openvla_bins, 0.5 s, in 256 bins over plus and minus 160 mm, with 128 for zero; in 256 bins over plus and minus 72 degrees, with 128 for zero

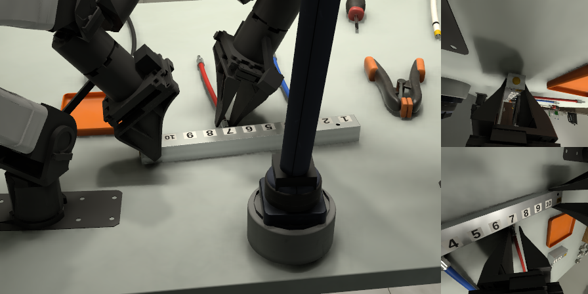R 8 -36 1017, -46 77 45, -87 -29 -40, 18. L -92 -1 978, 62 57 54, -17 -57 81, 30. Camera 578, -1 -82 -58

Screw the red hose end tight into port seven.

132 129 129 119 96 172 62 128 128 128 128 128 128 68
